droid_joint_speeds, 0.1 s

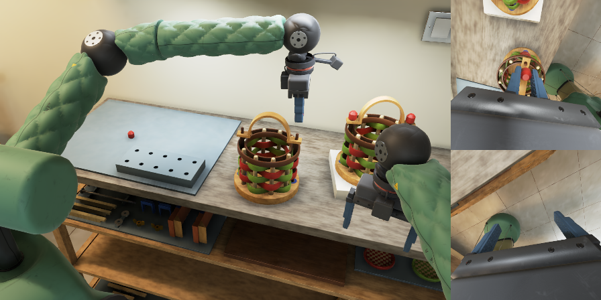R joints 116 83 -87 123 -71 112 -136, 524 -486 138, 0 0 -100, 0 -100 0, 110. L joints 121 6 -92 78 119 -92 2, 725 -222 243, 3 -8 -100, -95 -32 -1, 20. Torso joints 353. Camera -93 -517 718, 70 44 -57, 53 -85 -1

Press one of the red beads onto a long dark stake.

[0.00, 0.01, 0.00, 0.00, 0.00, 0.00, 0.00, 0.00, -0.02, 0.00, -0.01, 0.02, -0.02, 0.02, 0.01, 1.00, 0.000]
